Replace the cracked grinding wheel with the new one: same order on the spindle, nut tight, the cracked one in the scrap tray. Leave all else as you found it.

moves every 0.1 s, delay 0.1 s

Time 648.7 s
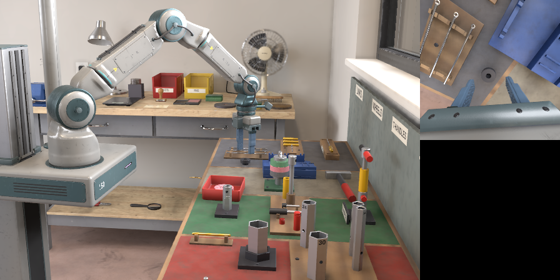C514 R532619680500600500551500414061e468511645

hold
hold
hold
R499512500500500500494
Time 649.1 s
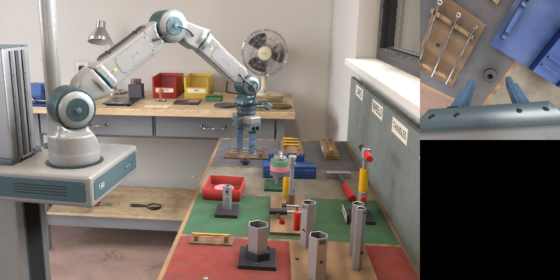C514 R532619680500600500551500414061e468511644

R499524499500500500491
R499529499
R500522499
R500512500
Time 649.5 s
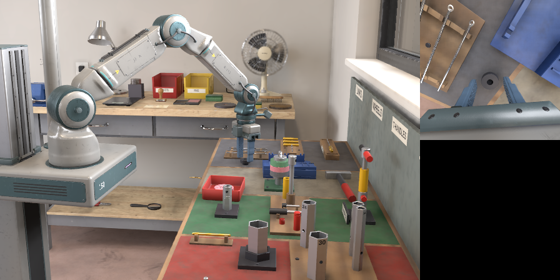C514 R532628679500600500551500414052e471516646

R500505500
hold
hold
hold
R500499500500500500460
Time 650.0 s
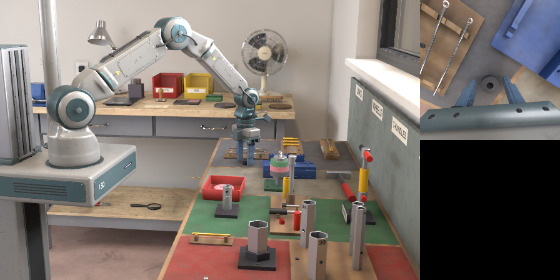C514 R532630679500600500551500414052e471516646

R500499500500500500460
R500500500500500500460
hold
R500493499
R501480498500498500500
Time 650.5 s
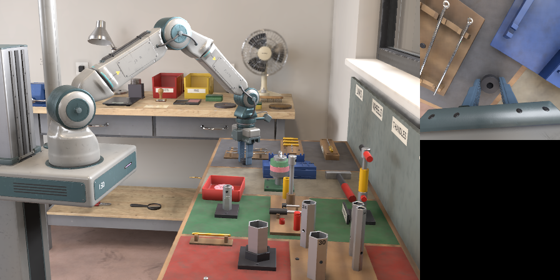C514 R532630679500600500551500414035e471516646

R502466496500489500500
R502458493500473500500
R504457489500461500500
R505457486500456500500e495479477
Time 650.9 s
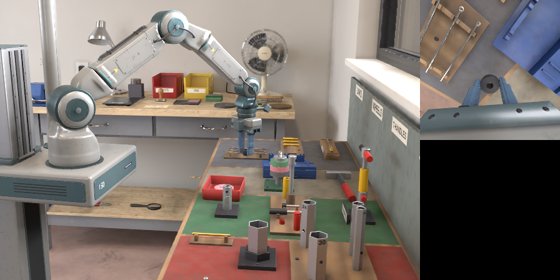C514 R532619678500600500564500423035e469510642

R507460484500456500500
R507465481500456500500
R509473475500455501500
R511481469500455501500
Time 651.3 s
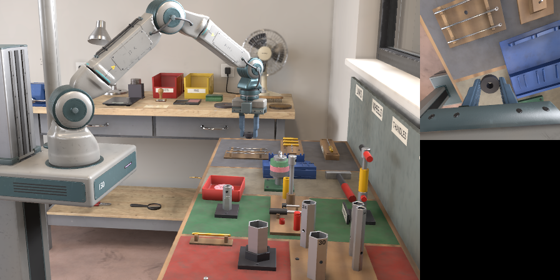C514 R535603672500600500597500474035e467503632

R513488465500456500500
R515494462500456500500
R516497459500456500500
R516499457501455500500
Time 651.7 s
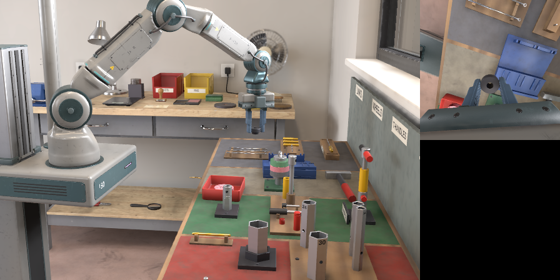C514 R540597658500600500594500535035e470501620

R516500456501455500500
R516500457500456500500
R516500457500456500500
R516499457500456500500
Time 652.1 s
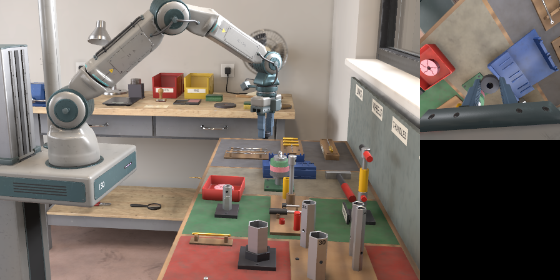C514 R547597639500600500550500587035e474503603

R516499458500457500500
R515499461500460500500
R512500470500467500500
R507500479500478500500
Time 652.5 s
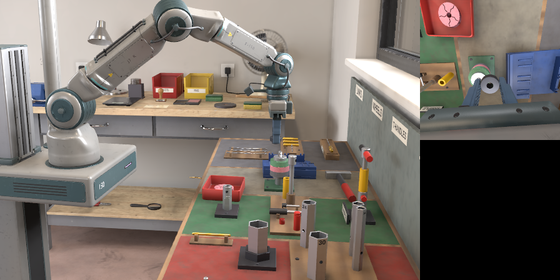C514 R552597624500600500501500600035e476506594

R504499489500488500500
R502499496500495500500
hold
hold
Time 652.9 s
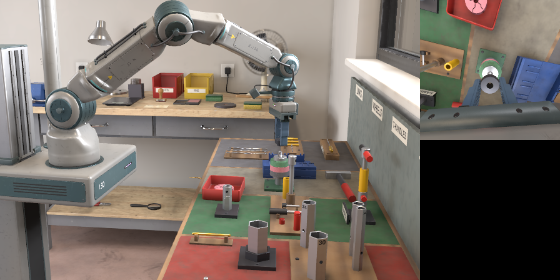C514 R555597618500600500479500598035e477508590

hold
R499505501
R500511501
R500513501
R501510500
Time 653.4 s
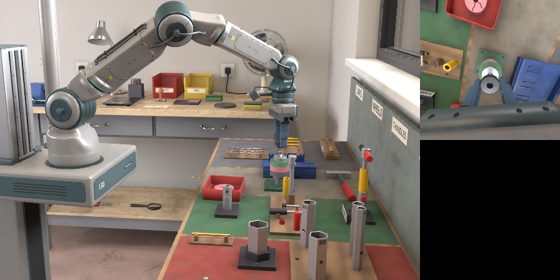C514 R555600618500600500479500598035e478509590

R500508500
R500508500
R500507500
hold
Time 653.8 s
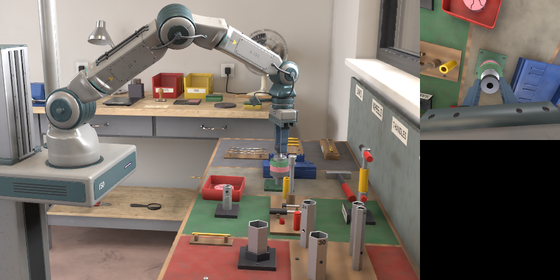C514 R554603618500600500479500598035e478510590

hold
R501500500500511500500
R501500500500524500500
R500500499500539500500e498495514
